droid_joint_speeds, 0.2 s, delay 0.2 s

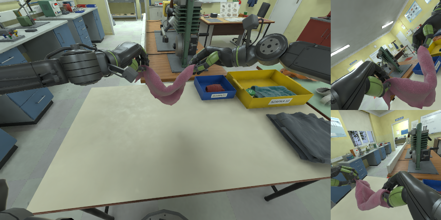R joints 110 39 -103 89 135 -29 25, 553 -5 310, -19 76 -62, 93 34 14, 0, tips 16 43 122, 21 57 125, 4 56 123, -12 53 122, -28 56 109. L joints 116 63 -101 128 37 -52 75, 528 169 315, 61 -16 -77, -75 21 -63, 2, tips 18 -43 122, 22 -60 125, 4 -59 125, -12 -54 121, -27 -57 109. Torso joints 336. Base. Head 10 44. Camera 104 14 529, 71 12 -70, 17 -98 0

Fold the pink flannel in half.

[0.48, -0.24, -0.22, -0.05, -0.39, -0.08, 0.26, 1.00, 0.000, 0.000, 0.000, 0.000, 0.000, 0.000, 0.000, 0.000, 0.000, 0.000, 0.000, 0.000, 0.000, 0.000, 0.000, -0.05, -0.07, -0.02, -0.06, 0.08, 0.00, -0.02, 1.00, 0.000, -0.009, -0.002, 0.000, 0.000, 0.000, 0.000, 0.000, 0.000, 0.000, 0.000, 0.000, 0.000, 0.000, 0.000, 0.000, 0.000, 0.000, 0.00, 0.00, 0.00]
